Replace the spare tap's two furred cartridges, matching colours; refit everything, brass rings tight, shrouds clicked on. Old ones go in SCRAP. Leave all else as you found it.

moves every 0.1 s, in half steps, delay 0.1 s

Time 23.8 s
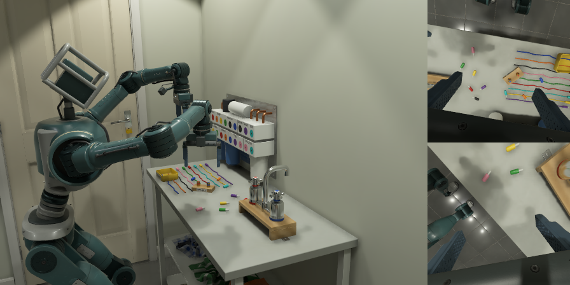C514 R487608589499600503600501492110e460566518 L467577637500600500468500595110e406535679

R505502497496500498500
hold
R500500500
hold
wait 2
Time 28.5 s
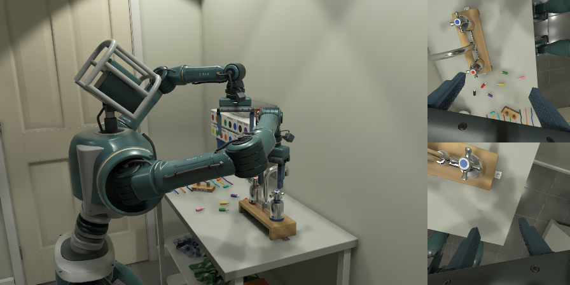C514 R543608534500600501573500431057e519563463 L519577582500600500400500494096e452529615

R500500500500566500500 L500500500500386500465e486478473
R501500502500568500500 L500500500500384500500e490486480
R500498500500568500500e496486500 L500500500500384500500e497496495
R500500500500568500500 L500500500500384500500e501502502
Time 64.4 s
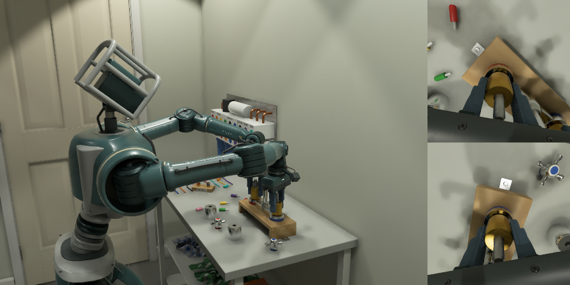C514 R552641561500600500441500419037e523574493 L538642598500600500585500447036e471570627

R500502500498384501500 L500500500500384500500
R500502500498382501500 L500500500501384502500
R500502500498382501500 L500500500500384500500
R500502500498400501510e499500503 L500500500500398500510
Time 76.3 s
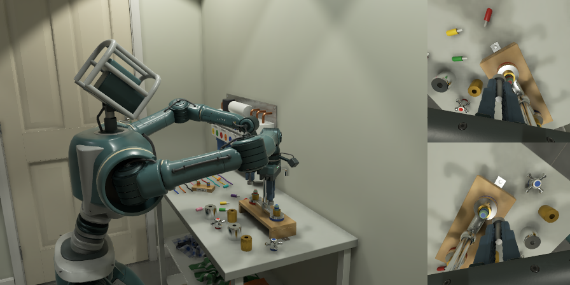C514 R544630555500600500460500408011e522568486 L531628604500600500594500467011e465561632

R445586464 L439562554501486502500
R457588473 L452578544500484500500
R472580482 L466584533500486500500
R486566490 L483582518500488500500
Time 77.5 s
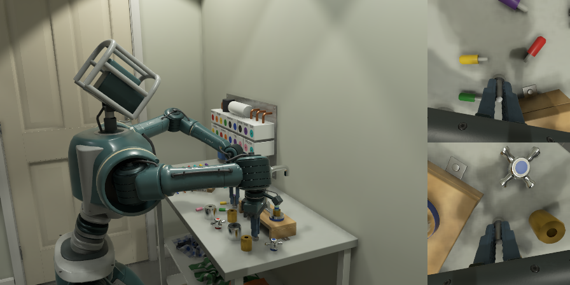C514 R532657547500600500460500408011e524578477 L518658616500600500599500485011e456573646

hold
hold
hold
R498494501500500500503 L499492498500500500503
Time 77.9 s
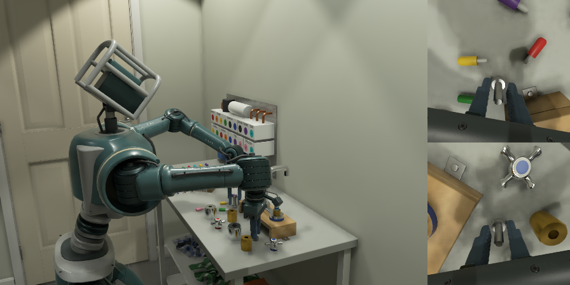C514 R532658547500600500460500408026e524578477 L518659616500600500599500485026e456574646

R501472502 L499470498500504500500
R501444502 L502442499500508500500e489468502
R510422505 L503418498500510500500e489454497
R521414515 L508408490500512500500
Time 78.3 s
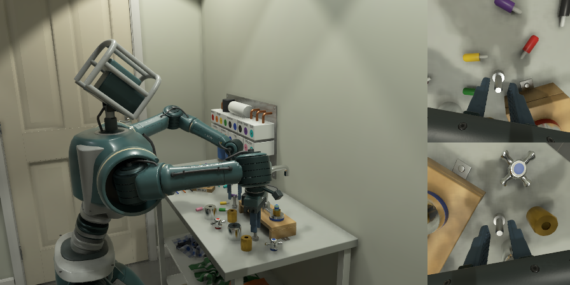C514 R532650548500600500460500408029e524575476 L518651616500600500598500482029e455570646

R540418527 L521410477500512500500
R553430536 L539418464500512500500
R564448543 L553432453500512500500
R569466547 L561450443500512500500
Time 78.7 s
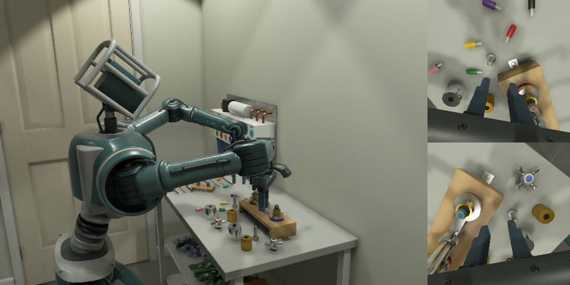C514 R541634553500600500460500408029e523569480 L524633611500600500596500474029e456562642

R558498540 L565474438500512500500
R540526527 L563500442500512500500
R521544511 L541534463500512500500
R508542505 L517558485500510500500
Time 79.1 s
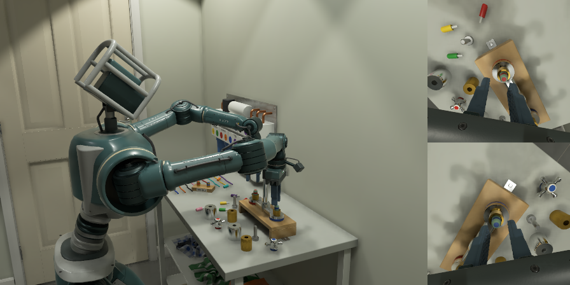C514 R552635560500600500460500408029e523571491 L537629599500600500594500465029e467563629

R501528502 L503560501500508500500
L501548502
L500528500499502498500
hold
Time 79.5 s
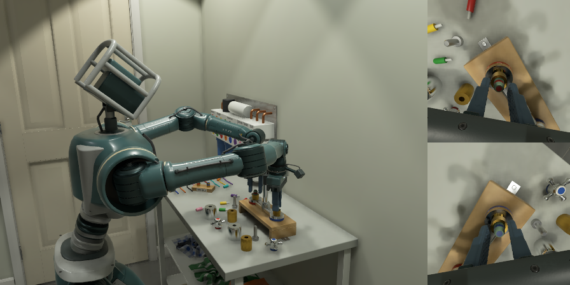C514 R552640561500600500460500408029e523574493 L538640598500600500592500461029e470569627

hold
hold
R500500500500500500471 L500500500500500500471
hold
hold
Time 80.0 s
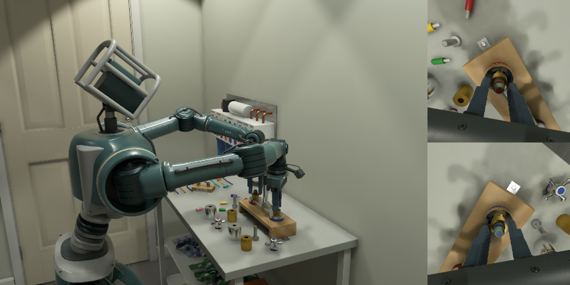C514 R552640561500600500460500408027e523574492 L538641598500600500592500460025e470569627

hold
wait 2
R500498500 L500498500
R500488500 L500488500
R500476500 L500476500
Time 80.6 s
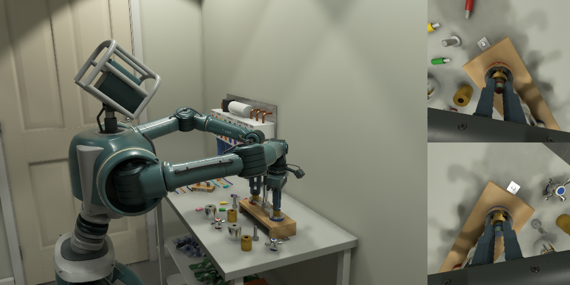C514 R552640561500600500460500408015e523574492 L538641598500600500592500460014e470569627

R500460500 L500460500
R500452500 L500452500
R500458500 L500464500
R497484499 L497488499
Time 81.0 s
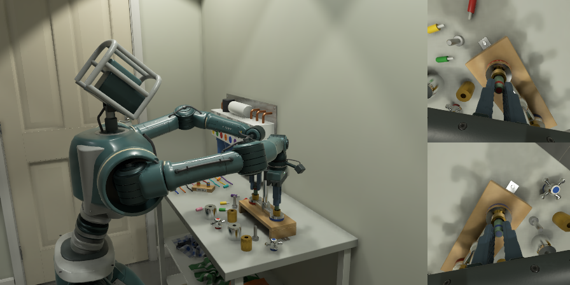C514 R553634561500600500460500408015e523571492 L538635598500600500592500460014e470567627

R500504500
R500508500
R496502500 L494500501
R479482504 L472502512
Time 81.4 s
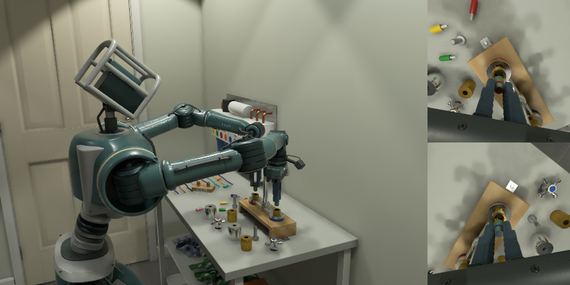C514 R552632561500600500460500408015e522571492 L538633598500600500592500460014e469566627

R457460510 L446502527
R434446520e491460501 L421500540
R419446525e489458505 L407502544
R408456527e488464507 L402502547501500502500e424478566
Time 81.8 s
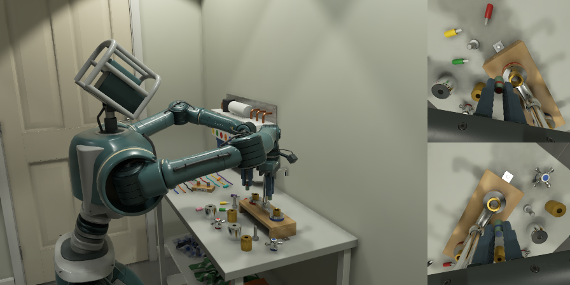C514 R544625563500600500460500408015e522566491 L528633603501600500592499460014e462563636

R404470527e490472514 L404504546
R399488527 L404504546
R398504528 L404504546
R400522529 L402504547
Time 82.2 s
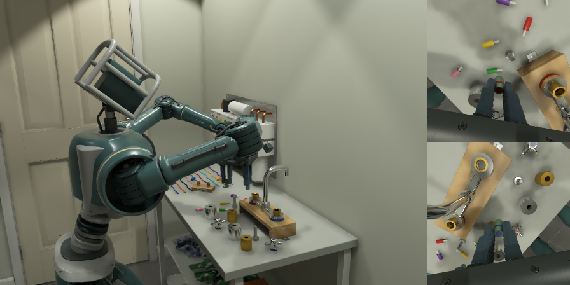C514 R525619569500600500460500408015e519559494 L508634612501600500592499460014e445560650

R406536528 L404504546
R412550524 L404506546
R419560522 L405506545
R433558518 L418504539
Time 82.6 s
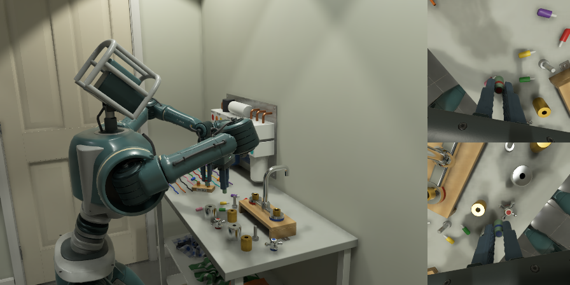C514 R505626574500600500460500408015e518560501 L487635622501600500592499460014e425563660

R450548515 L436502530
R474528507 L466502517
R492510503 L487500506
hold
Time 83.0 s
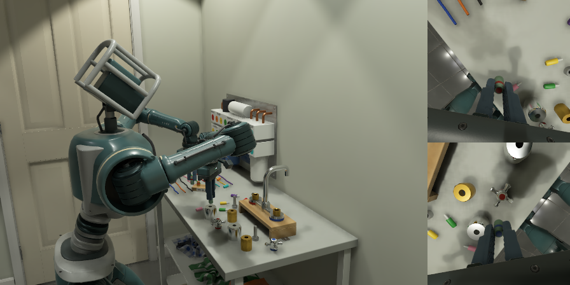C514 R494635577500600500460500408015e517563508 L474635628500600500592500460014e409568664

hold
hold
B500502500
B500504500
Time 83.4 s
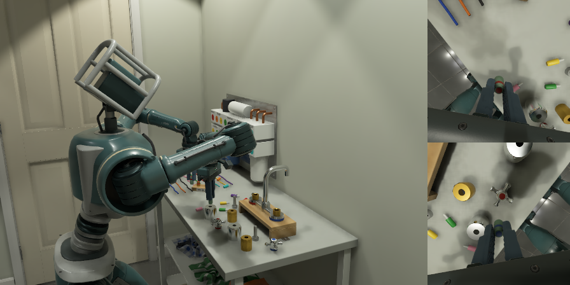C514 R494636577500600500460500408015e517563508 L474635628500600500592500460014e409568664

B500507500
B500510500
B500513500
B500516500
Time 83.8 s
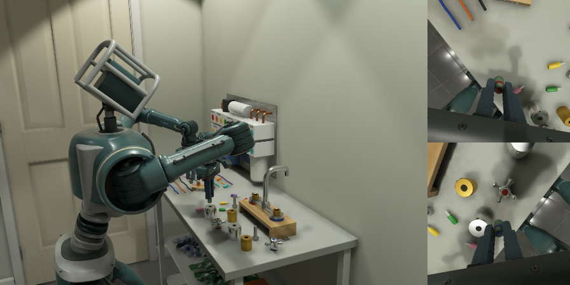C514 R493635580500600500460500408015e516563511 L473635631500600500592500460014e408568667

B501519500
B501521500
B501523500
B500526500
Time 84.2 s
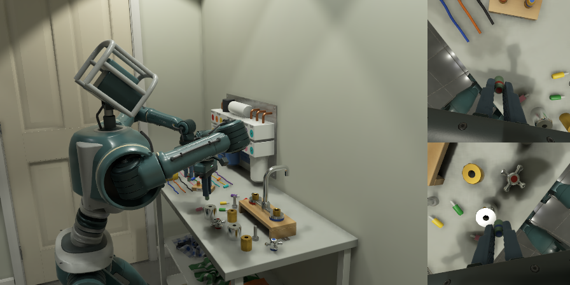C514 R490636588500600500460500408015e513563518 L470635639500600500592500460014e405568674

B500528500
B501530500
B501532500
B501534500
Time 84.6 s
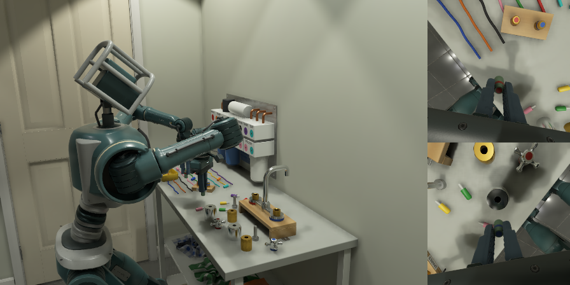C514 R486635599500600500460500408015e509563529 L466635650500600500592500460014e401568685

B501536500
B501537500
B501539499
B500540499
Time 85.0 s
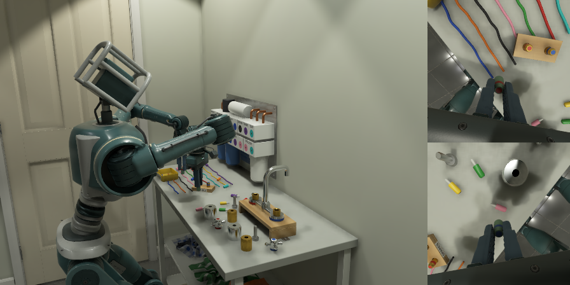C514 R480635614500600500460500408015e504563542 L460635665500600500592500460014e396568699

B500540500
B501541500
B501541500
B501541500
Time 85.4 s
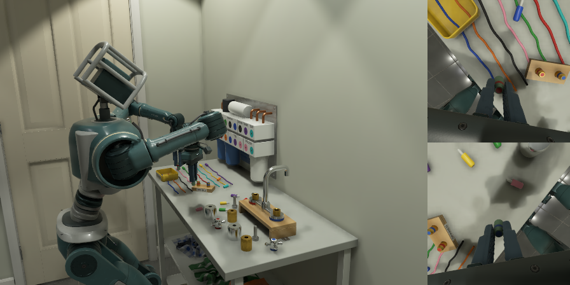C514 R474635629500600500460500408015e498563558 L454635681500600500592500460014e390568714

B501541500
B501541500
B501541500
B501540500
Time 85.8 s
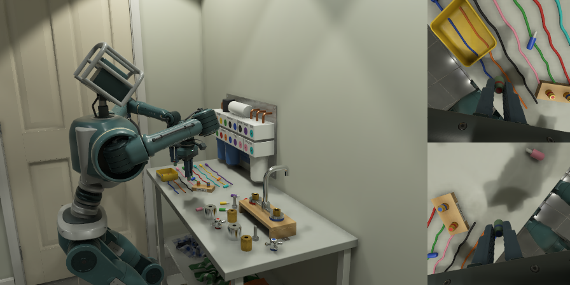C514 R469635646500600500460500408015e492563574 L449635697500600500592500460014e385568731

B501538500
B501537500
B501536500
B500535500
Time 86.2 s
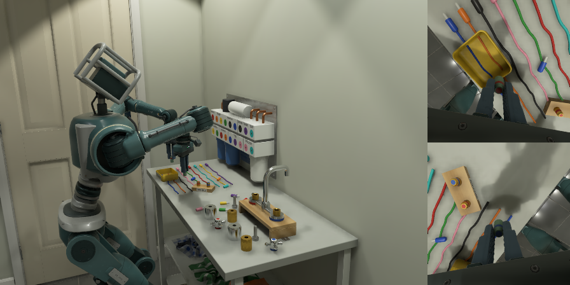C514 R463635661500600500460500408015e486563590 L443635712500600500592500460014e379568746

B500533499
L500500500 B501532499
B501530500
B501527500
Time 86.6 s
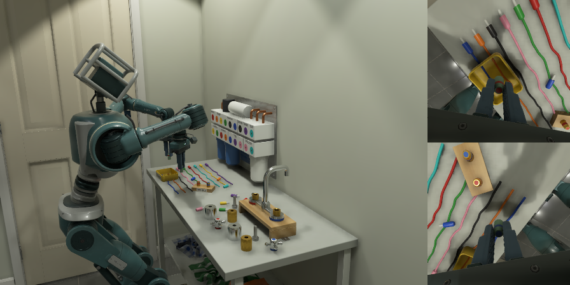C514 R458635674500600500460500408015e481563603 L438635725500600500592500460014e374568759

B500524500
B500522500
B500520500
B501517500
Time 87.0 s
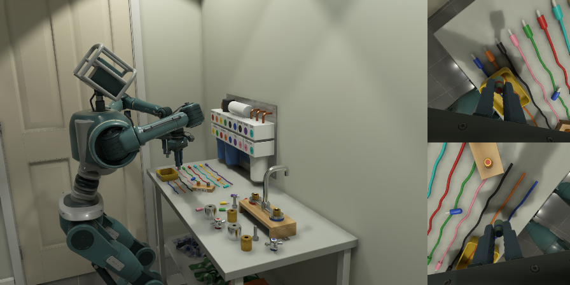C514 R455635683500600500460500408015e478563613 L435635734500600500592500460014e370568769

B501514500
B500511500
B500509500
B500506500
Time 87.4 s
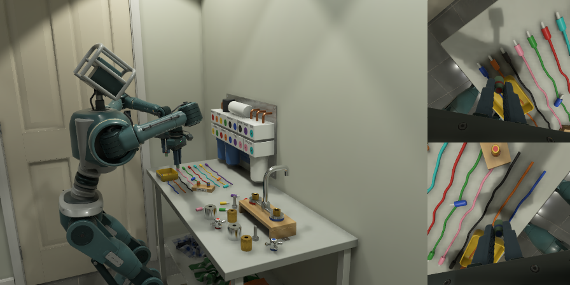C514 R453635688500600500460500408015e476563619 L433635740500600500592500460014e368568775

hold
hold
hold
hold
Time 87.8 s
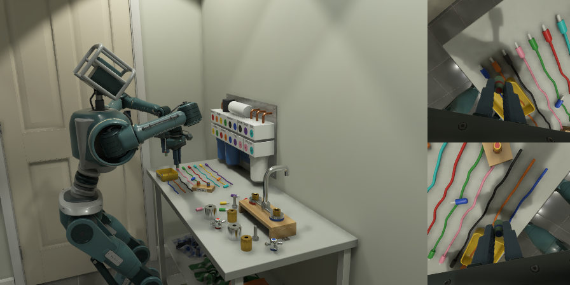C514 R452635689500600500460500408015e475563620 L433635741500600500592500460014e368568777

hold
R485506528 L490502522
R468512558 L482502547
R454526581 L474506568
R451534584502500499500 L471510575
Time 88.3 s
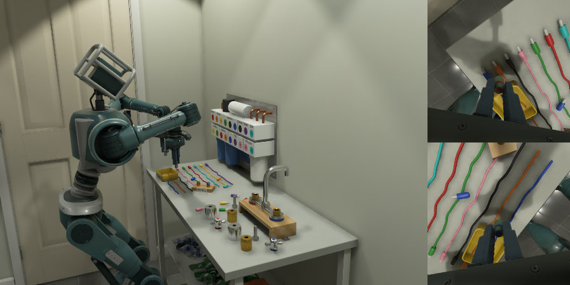C514 R449637695500600500460499408015e473564626 L431636745500600500592500460014e364570777

R458538576 L473510566
R465534562 L478508551
R481520533 L487504529
R493506511
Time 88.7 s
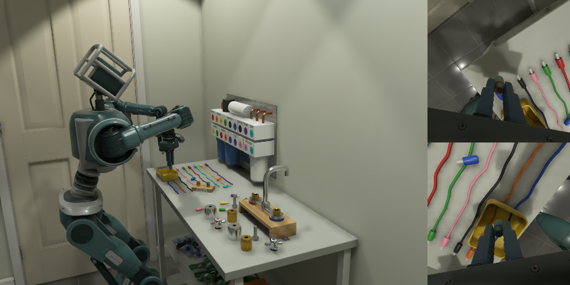C514 R441644711500600500460500408015e465571642 L425638759500600500592500460014e353576777

hold
hold
R489516502
R478532502
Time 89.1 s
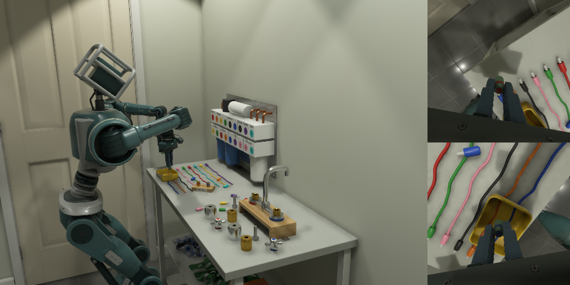C514 R440645712500600500460500408015e464571643 L425638760500600500592500460014e352577777

R480542503
R492542503
R500538500
R500528500500500500510
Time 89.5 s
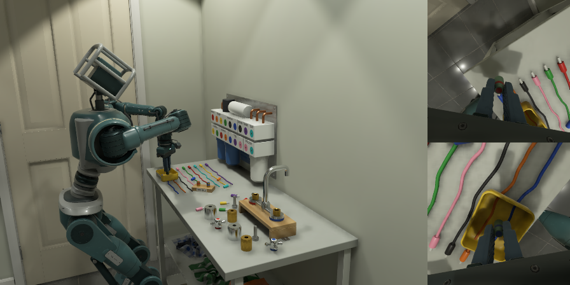C514 R436652713500600500460500408015e462575646 L425638760500600500592500460014e352577777

R500516500
hold
R500500500
R500494500500500500505 L501500494
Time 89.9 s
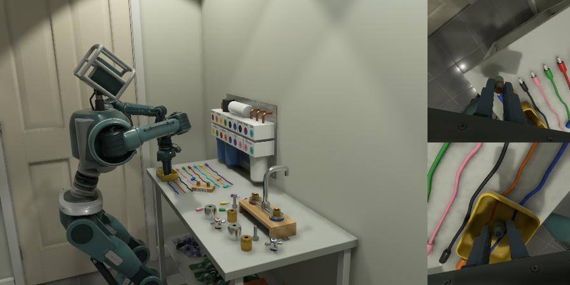C514 R436657713500600500460500408025e462578647 L425638760500600500592500460014e352577777

R503470498 L505502474500492500500
R509446492 L510504449500482500500
R533442470 L514508428500472500500
R558452452 L518512418500468500500
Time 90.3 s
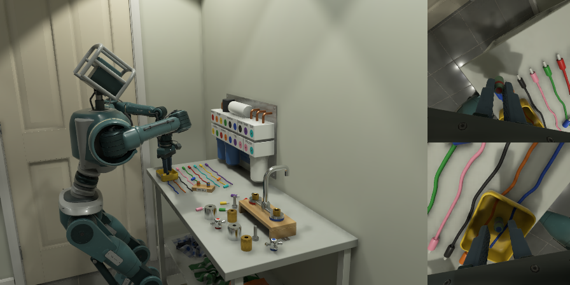C514 R437651712500600500460500408030e463574645 L426638755500600500594500466014e355575778

R573470440 L518516416500466500500
R578486435 L518518416500466500500
R580496431 L515520415500464500500
R580502431 L517522417498466501500
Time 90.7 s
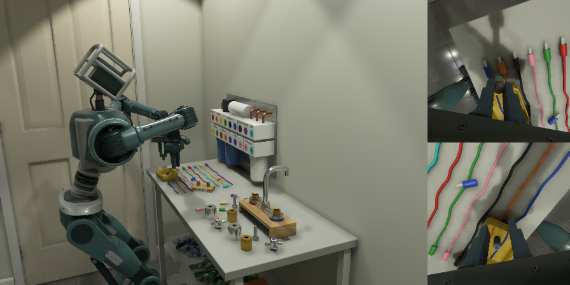C514 R451644701500600500460500408030e472569631 L430641737500600501599500489014e368571777

R578506433 L514520428498472501500
R579510434 L512516443499478498500
R579512434 L508510467
R576514434 L503504486500496500500
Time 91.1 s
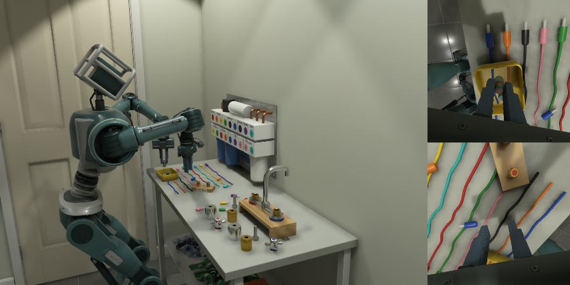C514 R468645686500600500460500408030e478569615 L432645722500600500600500509014e383569774

R578516435
R578516435
R567516444
R551512457
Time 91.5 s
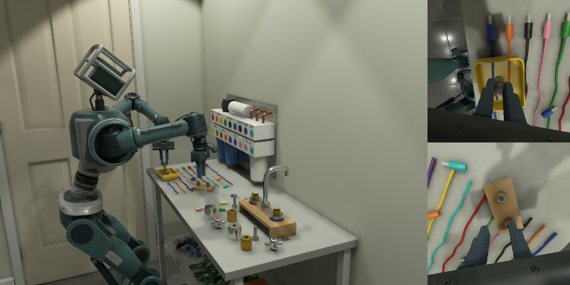C514 R484648673500600500460500408030e481572601 L433646720500600500599500511014e385569774

R528508478
hold
R500500500
hold
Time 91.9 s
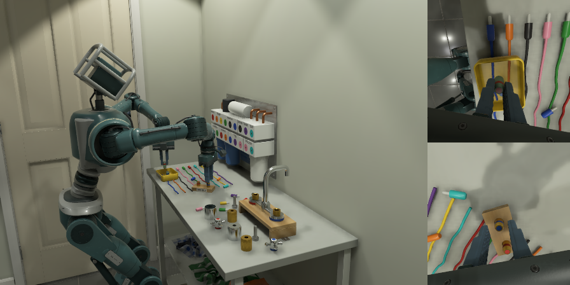C514 R491650667500600500460500408030e482573595 L433646720500600500599500511014e385569774

R500502500 L500502500
R497508502 L501518502
R493518504 L501538502e508510502
R493526504 L500544500e513512499
R497530502 L500538500e510512501
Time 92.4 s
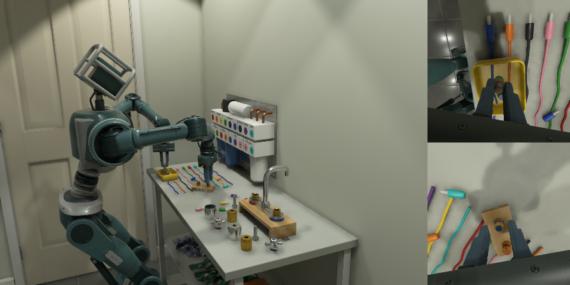C514 R490651667500600500460500408030e482574596 L433650721500600500599500511014e386570774

R500520500 L500530500e509512499
L500526500
hold
L500504500
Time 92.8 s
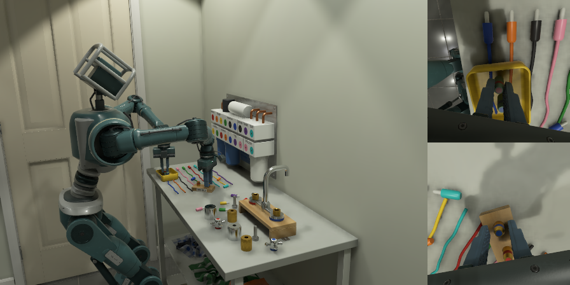C514 R490656667500600500460500408030e482576597 L433657720500600500599500511014e388573773

R500500500500500500471 L500504500500500500510
hold
hold
hold
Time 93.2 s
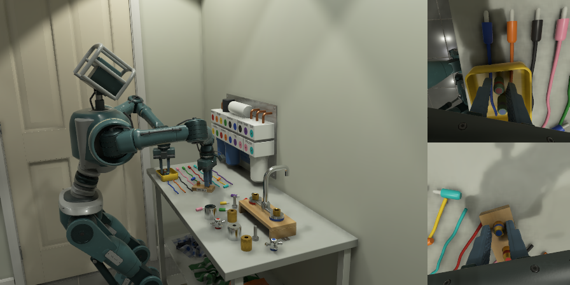C514 R490656667500600500460500408020e482576597 L433657720500600500599500511024e389573773

hold
hold
R500482500 L502482499500504500505
R501448497 L506452494500510500500
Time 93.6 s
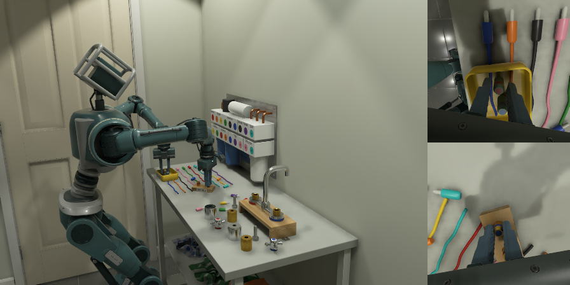C514 R490655667500600500460500408015e482576597 L433657720500600500599500511024e389573773

R508426479 L520436476500516500500
R521426447 L547442450500520500500
R532444419499500503500e489468422 L568460427500522500500e590468451
R540466402 L577478419500522500500e601476439
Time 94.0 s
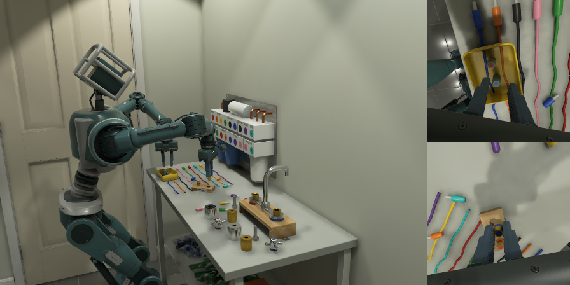C514 R492641660501600500460501408015e481570590 L440646713500600500600500499029e393568771

R541482395 L578492416500522500500e598490434
R541492392 L578502416500522500500e593502430
R539498400 L578508416499522498500e584508427
R534500415 L579510418499522498500
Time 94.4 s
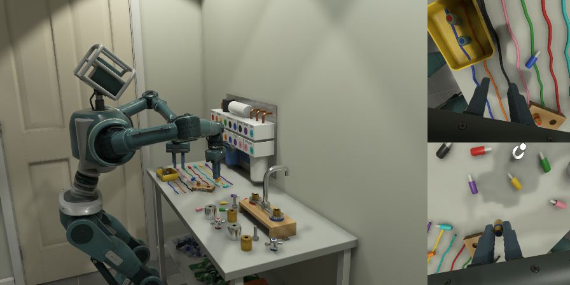C514 R501638638500600500460500408015e477567571 L456644696500600501598501483029e414565757

R523502443 L577514419500524500500
R512500474 L577516419500524500500
R503500493 L571518425497520499500
L562518438499516498500
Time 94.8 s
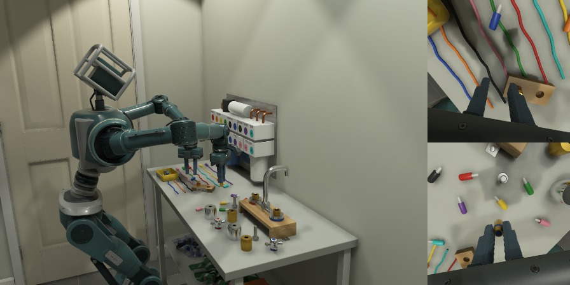C514 R505638628500600500460500408015e474569561 L470647681499600501595501468029e429569739

L543514459499512498500
L519508481
hold
L501500502
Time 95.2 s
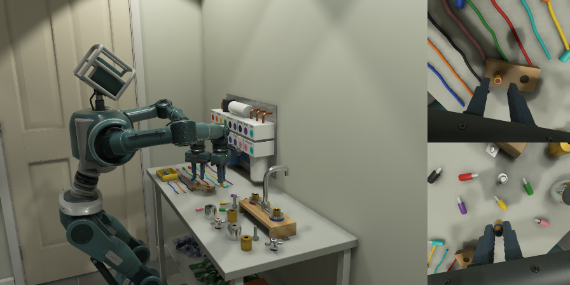C514 R505638628500600500460500408015e474569561 L479649671499600500592501460029e435574728

hold
hold
L499514503
L498530504
L498536504
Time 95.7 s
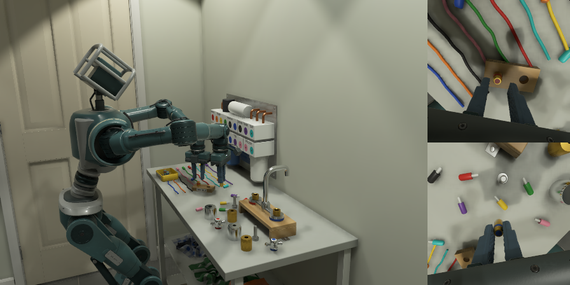C514 R505638628500600500460500408015e474569562 L479650671500600500592500460029e435574728

L500530500
L500518500
hold
hold
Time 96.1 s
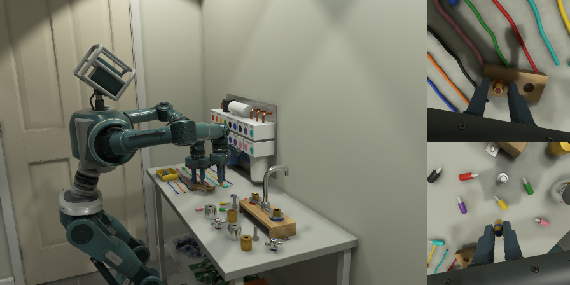C514 R505638628500600500460500408015e474569562 L479657671500600500592500460029e436577728

L500500500500500500471
hold
hold
hold
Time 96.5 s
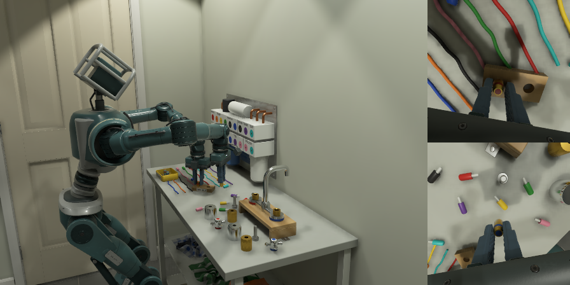C514 R505638628500600500460500408015e474569562 L479657672500600500592500460016e436577728

hold
hold
R497500502 L500494500
R478498514 L500470500
R454496529 L498444504
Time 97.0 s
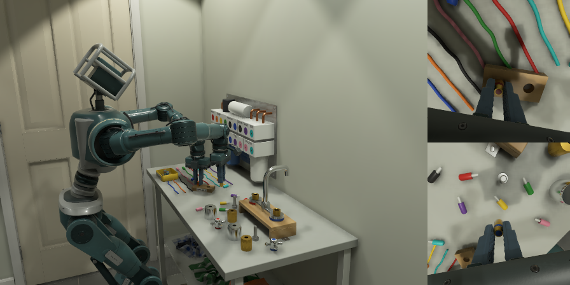C514 R505638629500600500460500408015e474569562 L479656671500600500592500460014e436577728

R433494539 L483428518
R421492547 L463426532
R416492550 L446440550
R414494551 L435458562
